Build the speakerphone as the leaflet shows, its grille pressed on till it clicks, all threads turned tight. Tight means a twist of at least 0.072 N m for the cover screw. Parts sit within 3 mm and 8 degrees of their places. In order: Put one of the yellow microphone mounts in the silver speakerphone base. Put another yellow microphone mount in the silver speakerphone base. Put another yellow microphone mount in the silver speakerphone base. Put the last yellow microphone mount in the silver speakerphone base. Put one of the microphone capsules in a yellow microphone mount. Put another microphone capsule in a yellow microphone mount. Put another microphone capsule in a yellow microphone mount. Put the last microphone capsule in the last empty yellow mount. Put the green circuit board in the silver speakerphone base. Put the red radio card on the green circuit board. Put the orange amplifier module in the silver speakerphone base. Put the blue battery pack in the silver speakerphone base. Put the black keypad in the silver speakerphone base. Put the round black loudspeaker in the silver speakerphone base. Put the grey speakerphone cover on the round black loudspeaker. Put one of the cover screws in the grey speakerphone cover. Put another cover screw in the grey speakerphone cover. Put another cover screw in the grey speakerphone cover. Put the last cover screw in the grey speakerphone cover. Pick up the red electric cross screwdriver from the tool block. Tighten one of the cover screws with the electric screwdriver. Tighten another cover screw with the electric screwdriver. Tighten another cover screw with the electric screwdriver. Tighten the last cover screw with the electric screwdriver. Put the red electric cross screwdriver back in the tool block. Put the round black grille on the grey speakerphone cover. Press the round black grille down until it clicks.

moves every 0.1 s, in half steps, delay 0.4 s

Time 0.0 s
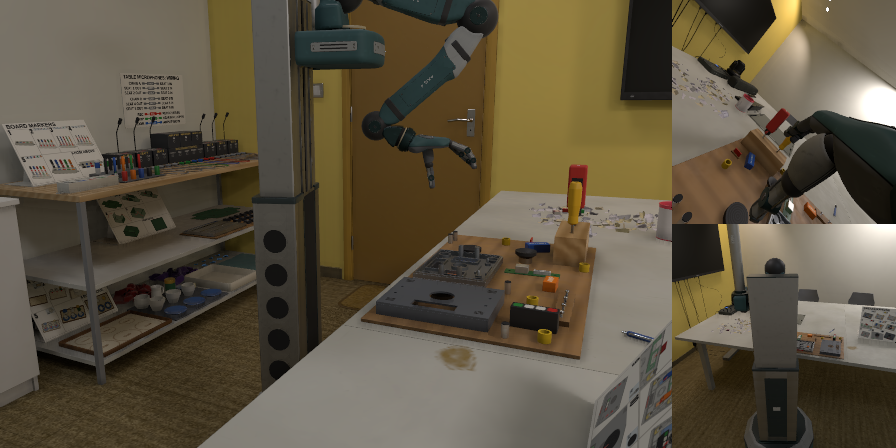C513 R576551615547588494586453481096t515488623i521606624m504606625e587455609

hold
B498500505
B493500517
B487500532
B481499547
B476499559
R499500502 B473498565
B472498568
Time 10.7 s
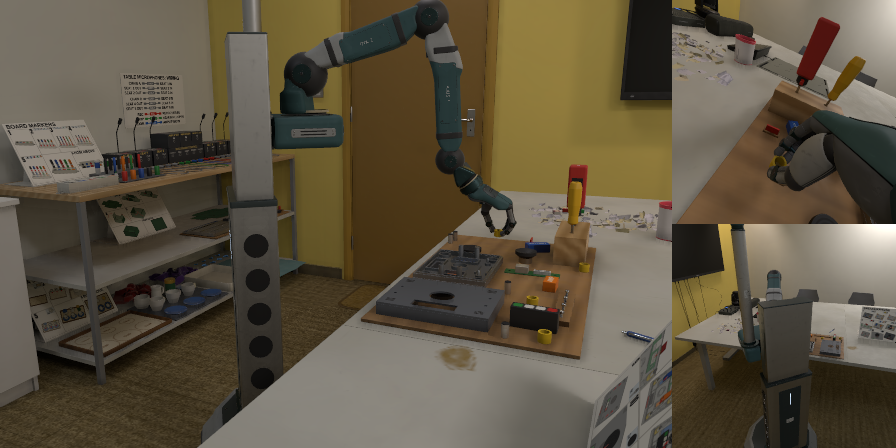C513 R607589617518594528584500446015t516531624i521561626m504561625e559454618

R419498448500520500500
R429498438500522500500
R441498433499524502500
R451500433499522502500
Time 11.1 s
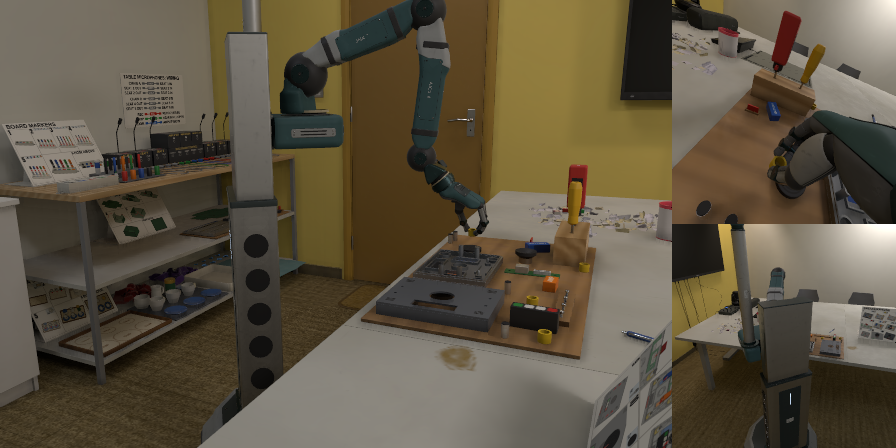C513 R588587610520594526579500438015t515531624i521560625m504560626e556450611

R462502439499520502500
R472510452500516500500
R479518465500512500500t500507498i499496498m501497498
R489520478
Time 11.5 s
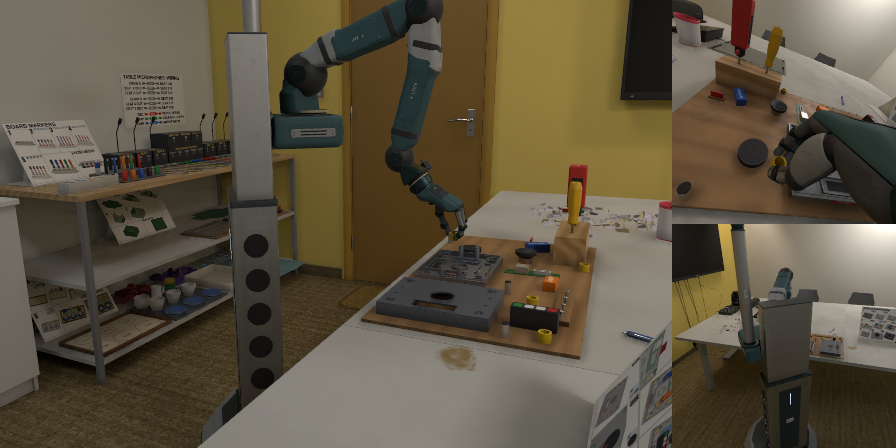C513 R573586597525594523567500426014t515531624i521560626m504560626e552450600

R496516492m501497499
R497510498
hold
R501500498500500500500
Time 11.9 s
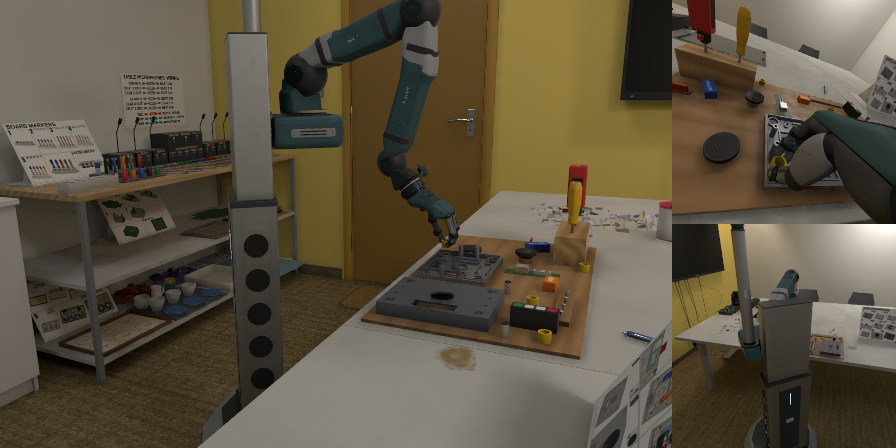C513 R568589588527594520559500419015t515531624i521560625m504560625e549453590

hold
hold
R498500499
R498502496498500499500
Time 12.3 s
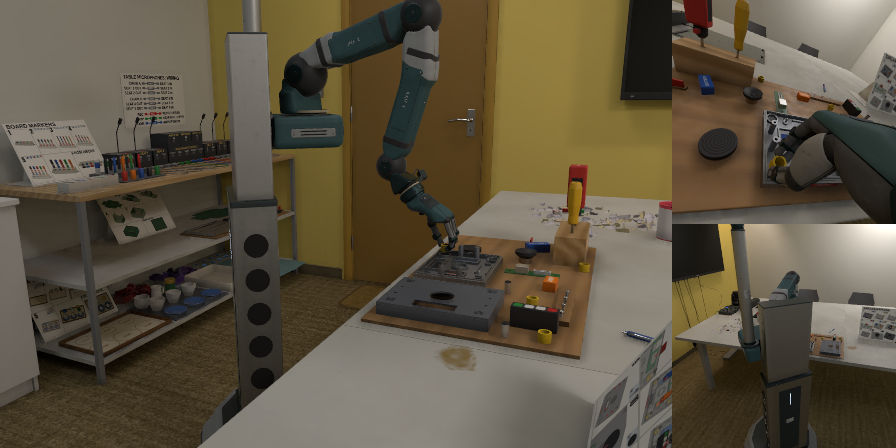C513 R567590587527594520558500419015t515531624i521560625m504561626e550456589

R498504496
R498504499
R500506500
R500508500
hold
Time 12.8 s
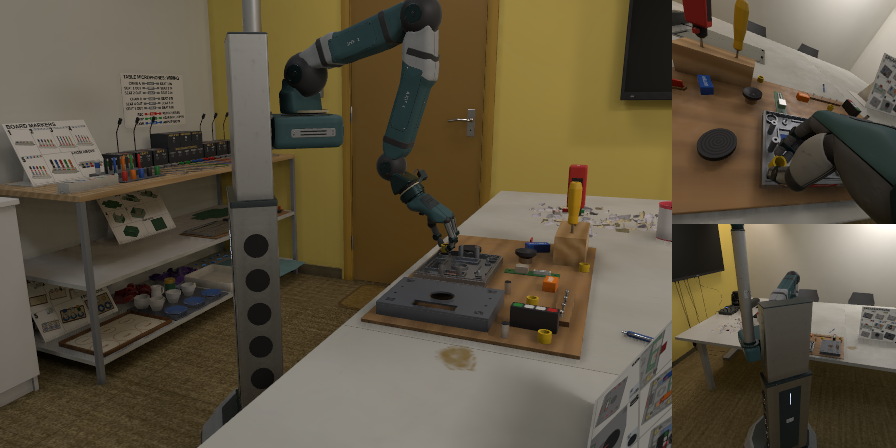C513 R567591587527594519558500419015t515531624i521560625m504561626e549456589

hold
hold
Rt501506499i500497499m500498499
Rt500502500i500499500m500499500
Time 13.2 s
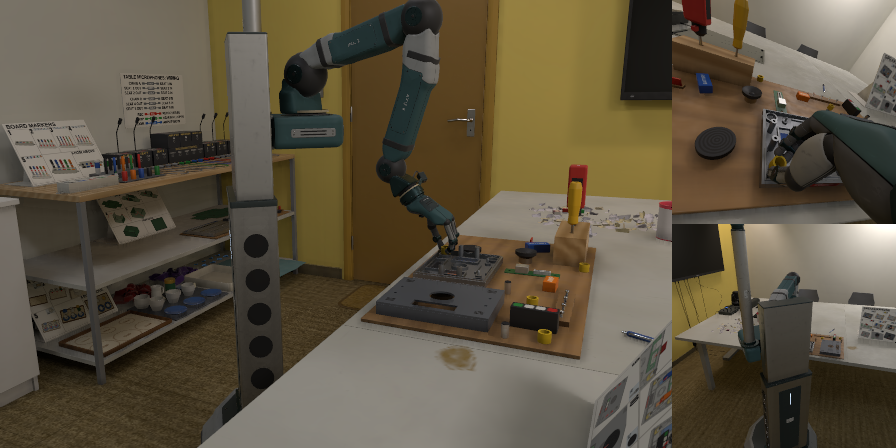C513 R567592586527594519558499419015t515531624i521560625m504561626e550457588

Rt500499500i500501500m500501500
Rt500497500i500503500m500503500
hold
Rm500502500
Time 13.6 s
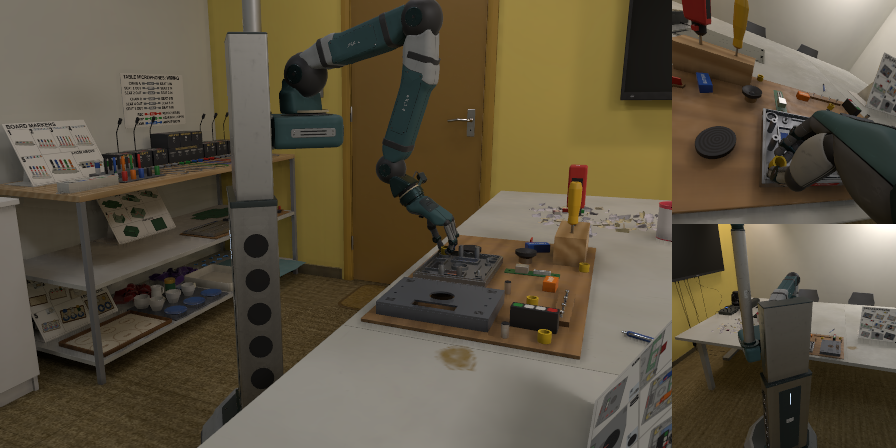C513 R567592586527594519558499419015t515530624i521560625m504561626e550457588

hold
Rt500498500
R500498500
R503486500i500501500m500501500
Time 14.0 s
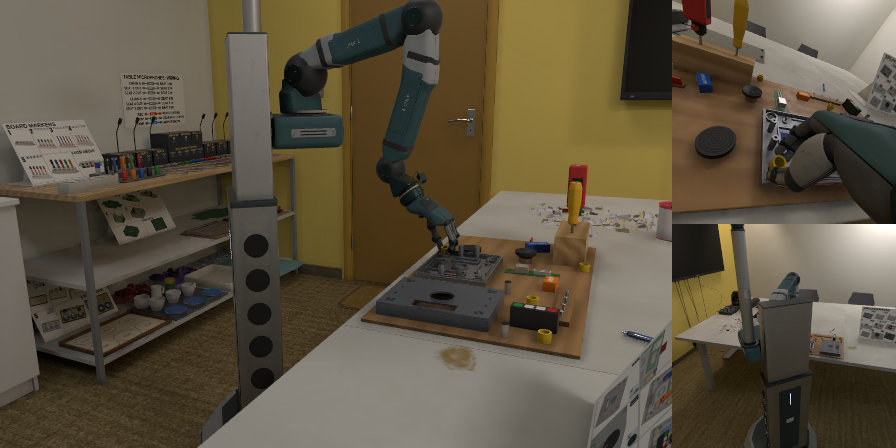C513 R567592586527594519558499419020t515528624i521563625m504563626e550457588

R507472498t500501500m500502500
R527464491i500502500
R551466481500498500500
R575478473500496500500
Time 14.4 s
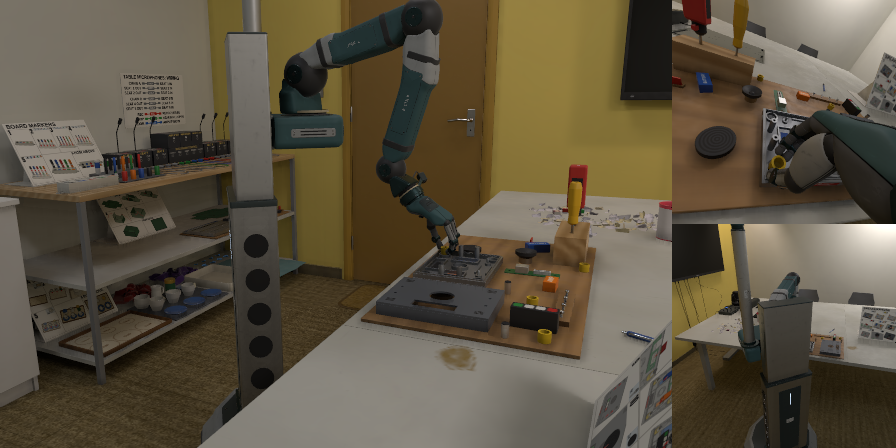C513 R567592586527594519558500419022t515527624i521564625m504564626e550457588

R592490468500496500500
R598496463500496500500
R598498463
R597500462500498500500
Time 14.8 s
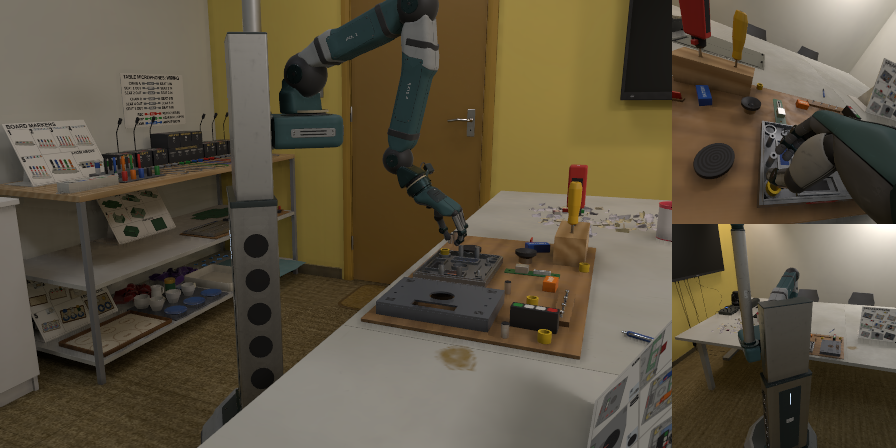C513 R573585584527594519559499419023t515528624i521565625m504566626e547449591

R596498459500498500500
R596498459500498500500
R596500459
R594502459
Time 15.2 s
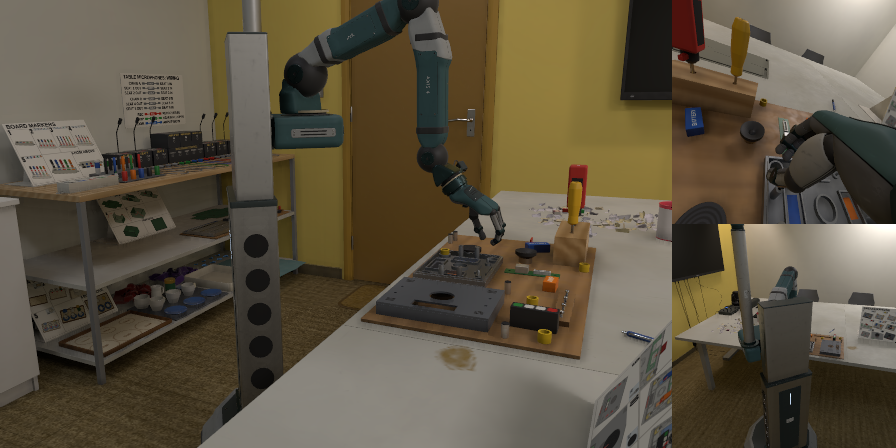C513 R594584577526594520561500421023t515528624i521566625m504566626e548449593

R594500459498498499500
R587504462
R574508464
R558514472
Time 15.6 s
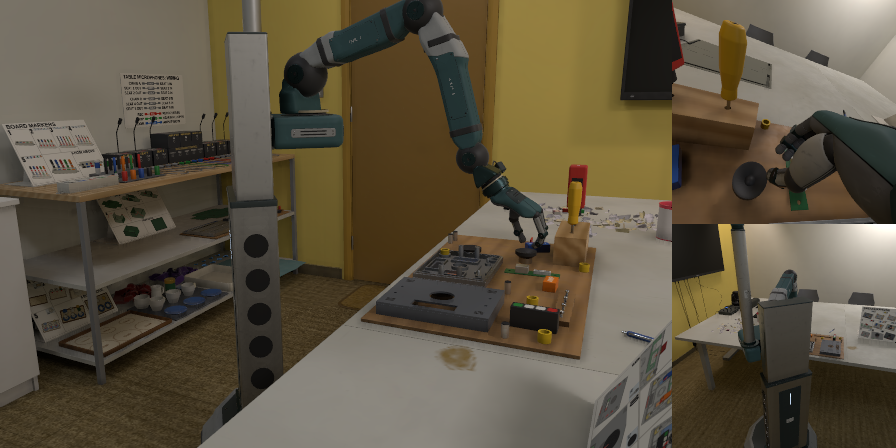C513 R616584568525594521563501422023t515528624i521566625m504566626e551454593

R542518480
R523520487
R508518496
R501510498
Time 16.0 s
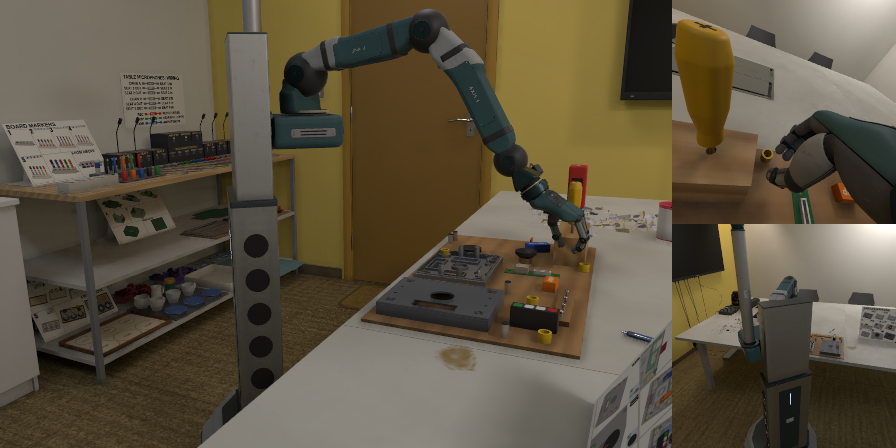C513 R635585560525594521563501423023t515528624i521566625m504566626e555465592

hold
R498500499500500500500
R500500500
hold
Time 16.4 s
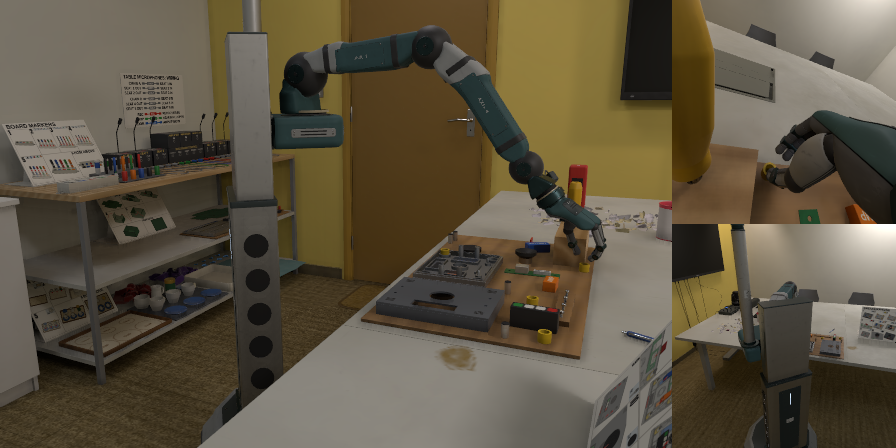C513 R642589557525594522563501423023t515528624i521566625m504566626e556473592

Rt500494500i500506500m500506499
R503504505
R507512511500498500500
R507520508
R502526504
R499522502
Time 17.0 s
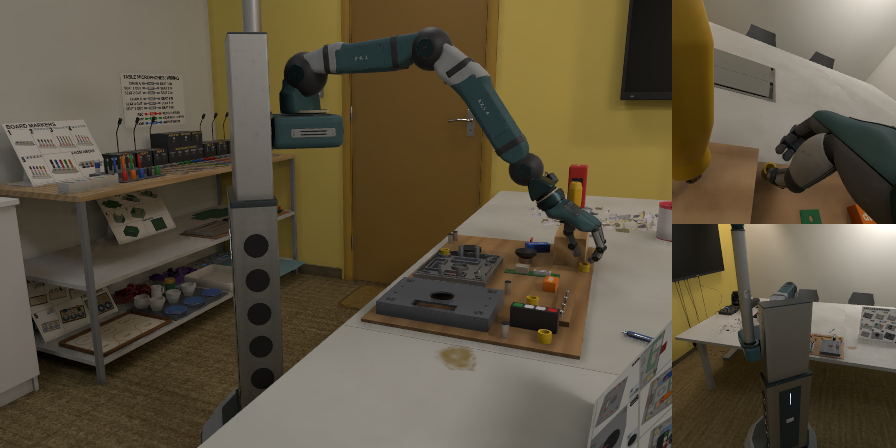C513 R642590557526594521563500423025t515527624i521567625m504567626e556474591

R500514500
R500506500
R500502500
hold
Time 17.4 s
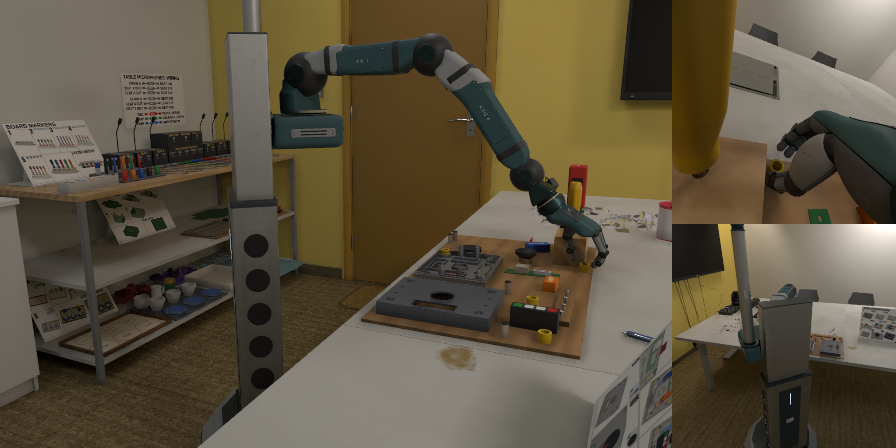C513 R643594559525594522564501423035t515522624i521572625m504572625e557478592

hold
Rt500505500i500496500m500496500
hold
Ri500496500m500496500
Rt500504500i500496500m500496500
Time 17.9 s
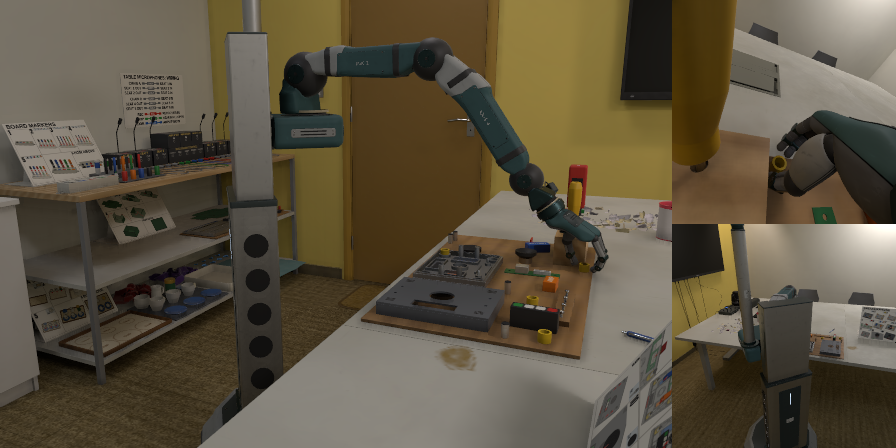C513 R643596559525594522564500423035t515522624i521572625m504572625e557480592

Rt500503500i500496500m500496500
Rt500503500i500496500m500496500
Rt500503500i500496500m500496500
Rt500503500i500496500m500496500
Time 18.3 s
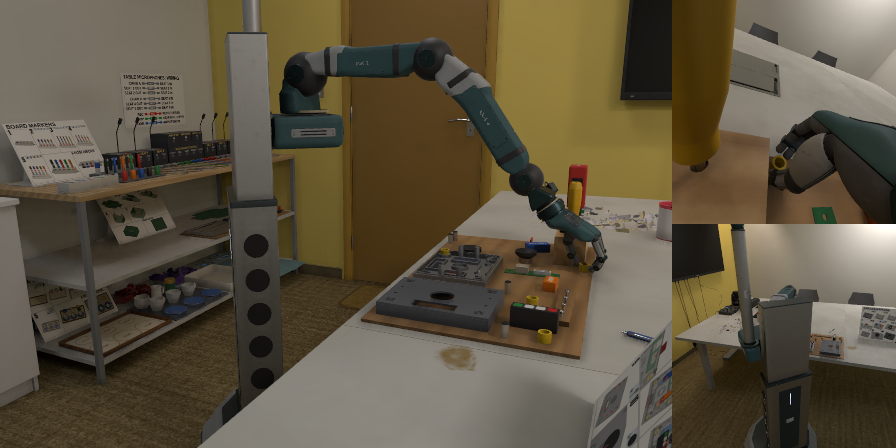C513 R643596559525594522564500423026t515527624i521568625m504568625e557480592

Rt500501500i500496500m500496500
Ri500499500m499500500
Rt500505498i500498499m500500499
Rt501510497i500496498m500499499
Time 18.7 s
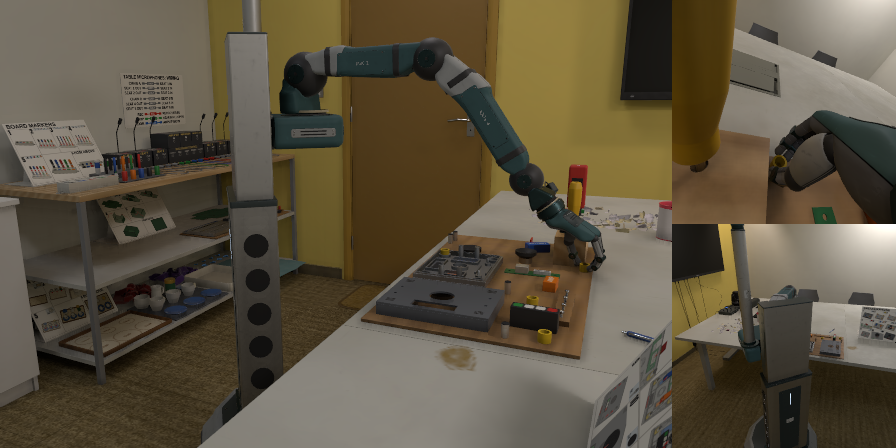C513 R643596559525594522564500423018t515530624i521563625m504563625e557480592

R499492502t501511497i500495498m500497499
R497478500t500507499m500497499
R486466504t500504499i499497499
R466462511
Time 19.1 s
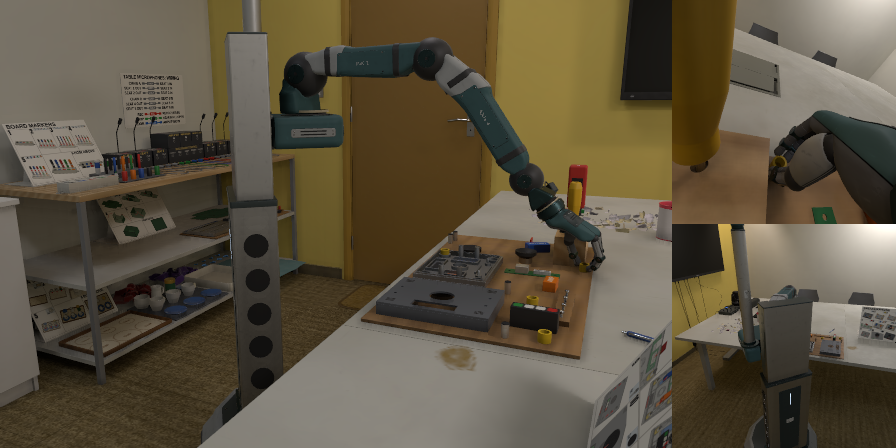C513 R643596559525594522564500423017t516531624i521562625m504563625e557480592

R442464518500502500500t500505499
R420474523
R409486528500502500500t500507498i500496499
R407496531500502500500t500508498
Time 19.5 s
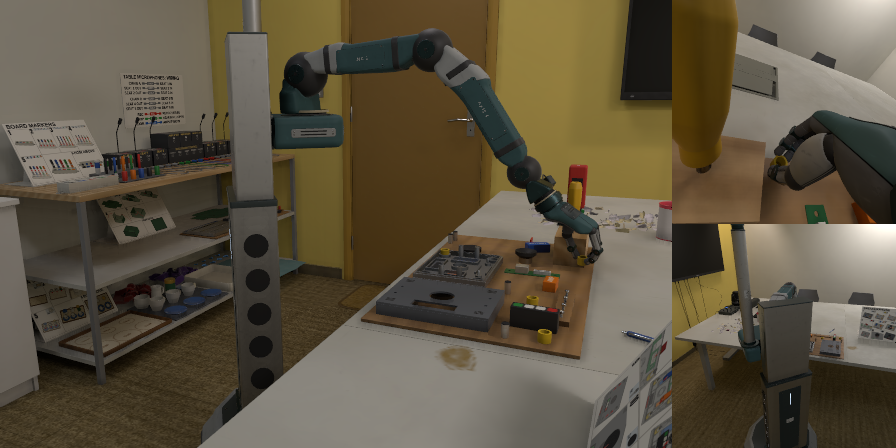C513 R640590559526594522564500423015t516532624i521561625m504563625e557475592

R407500531502504501500t500509498i500495499m501496499
R408502529
R414504528502504501500
R423508526m500495498
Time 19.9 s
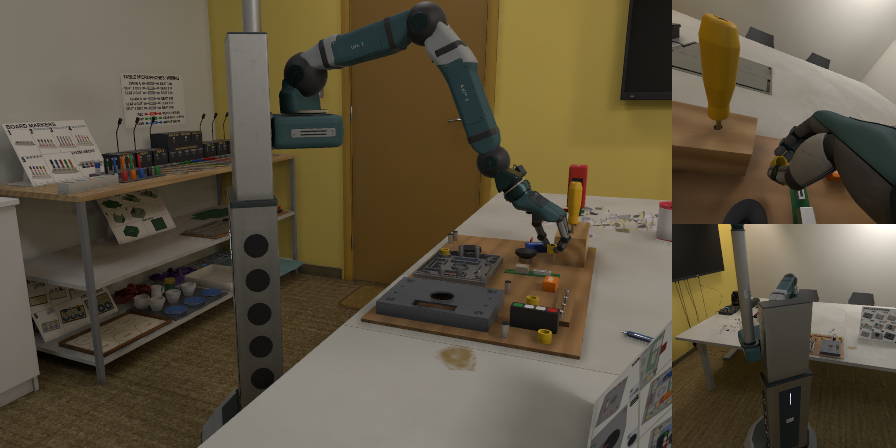C513 R622585564527594520563499422015t515532624i521561625m504562625e553460592

R438510520
R453516514500502500500
R470520509t500507498i500496499m500496499
R486520504t500505498i500497499
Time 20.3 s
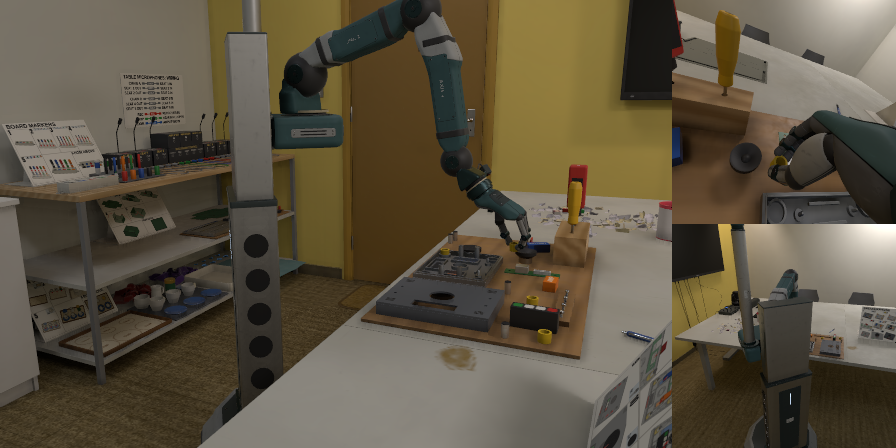C513 R603586571527594520560500420015t515532624i521561625m505563625e550453592

R497512500
R500506500502500501500
hold
hold
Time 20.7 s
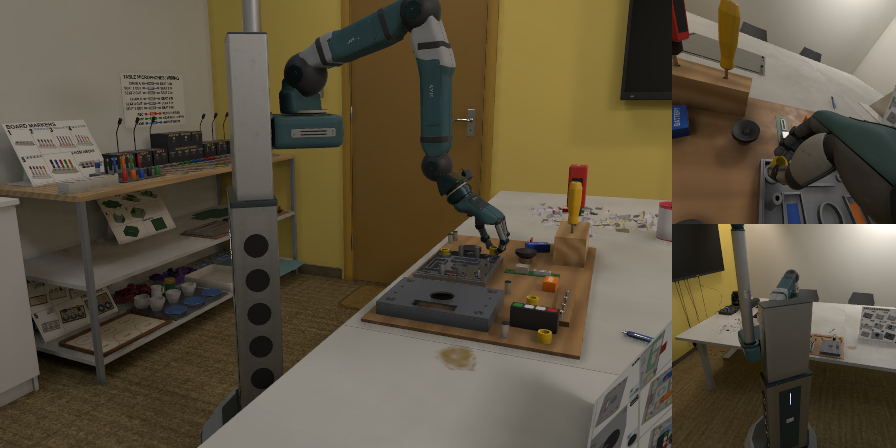C513 R594589573527594520559499419015t515532624i521561625m504562625e549453590

hold
R500500500
R499502502
R499504502
R500504500
R500506500
R500506500
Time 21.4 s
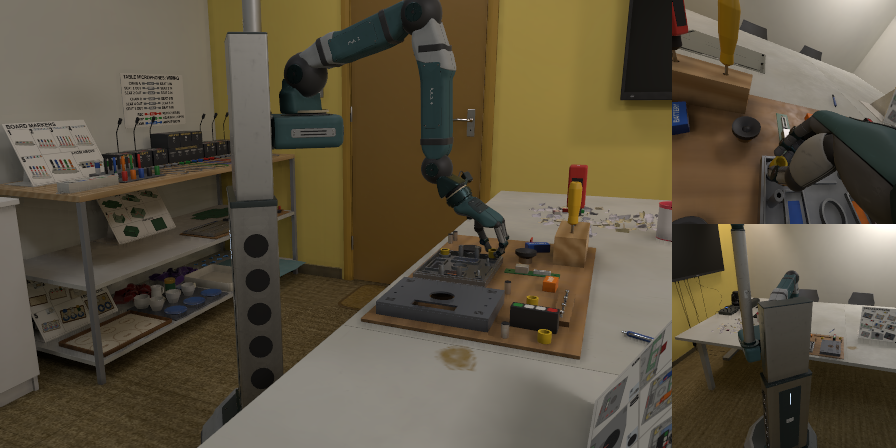C513 R594590574527594520559500419015t515531624i521560625m504562625e550455590

R500504500
hold
hold
Rt501505499i500499500m500498499
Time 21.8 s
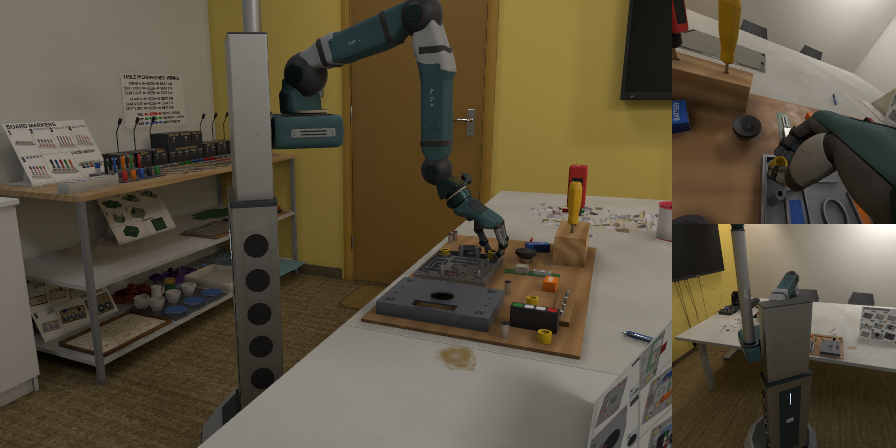C513 R594592574527594520559500419015t515531624i521560625m504562625e550456590

Rt500502500m500499500
Rt500499500i500501500m500501500
Rt500497500i500502500m500503500
hold
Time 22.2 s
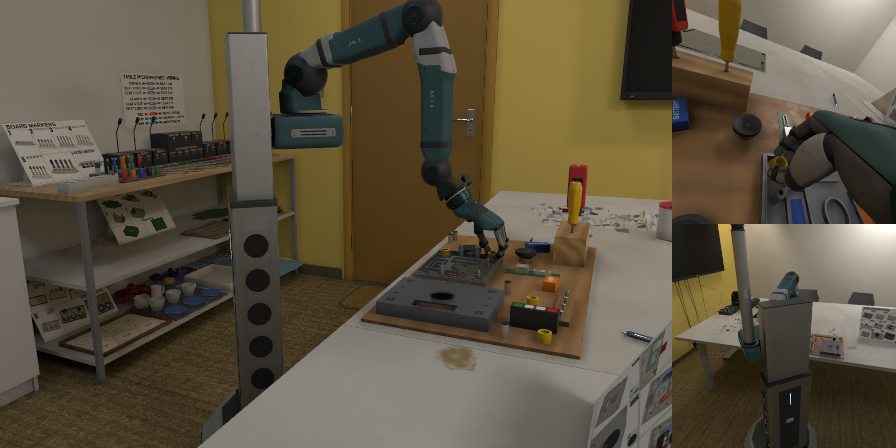C513 R594592574527594520559500419015t515531624i521560625m504562625e550456590

hold
R500498500t500501500
R501488496499500502500
R502480488
